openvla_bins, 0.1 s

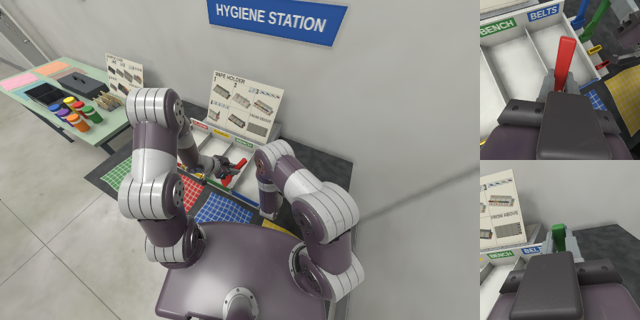R 218 30 727, 47 -72 51, 88 39 -27, 23. L -22 44 743, 65 15 75, 44 73 -53, 23. Base. Camera 807, 0 -58 -82

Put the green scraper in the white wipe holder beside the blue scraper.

128 129 129 128 128 128 40 128 128 128 128 128 128 35 128 128 128
